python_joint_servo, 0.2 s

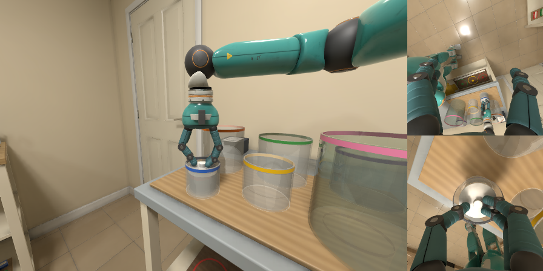R joints 87 69 -72 106 -88 85 -4, 468 -243 955, 4 -2 -100, -51 -86 0, 21, tips 0 -18 145, 12 22 147, -12 18 146. L joints 134 79 -83 94 -55 113 44, 387 268 1271, 0 0 -100, 100 -8 0, 126, tips 0 75 145, 12 -74 147, -12 -74 147. Torso joints 474. Base. Head -35 10. Camera 184 -53 1083, 81 -56 -18, -57 -82 0
right.servo_j([1.520, 1.212, -1.257, 1.844, -1.543, 1.488, -0.075])
right.gripper.move(0.021)
right.move_thumb(0.000, -0.018, 0.145)
right.move_index(0.012, 0.022, 0.147)
right.move_middle(-0.012, 0.018, 0.146)
left.servo_j([2.339, 1.385, -1.442, 1.635, -0.965, 1.969, 0.776])
left.gripper.move(0.126)
left.move_thumb(0.000, 0.075, 0.145)
left.move_index(0.012, -0.074, 0.147)
left.move_middle(-0.012, -0.074, 0.147)
torso.move(0.474)
base.move(0.000, 0.000, 0.000)
head.move(-0.611, 0.176)

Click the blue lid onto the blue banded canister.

right.servo_j([1.521, 1.213, -1.257, 1.844, -1.541, 1.490, -0.075])
right.move_thumb(0.000, -0.019, 0.145)
right.move_index(0.012, 0.020, 0.146)
right.move_middle(-0.012, 0.019, 0.147)
